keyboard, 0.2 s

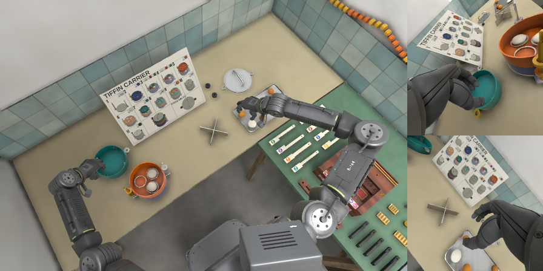R 176 1026 509, -1 100 0, -77 -1 64, 46, tips 13 10 104, 20 68 105, 5 69 105, -8 34 55, -18 33 50. L -424 1094 277, 0 100 0, -41 0 -91, 24, tips 13 -21 104, 18 -58 105, 3 -58 105, -10 -58 102, -23 -59 92. Base. Camera 2026, 0 93 37, 100 0 0

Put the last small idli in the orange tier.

R> d24 f30 w18 e4 x1
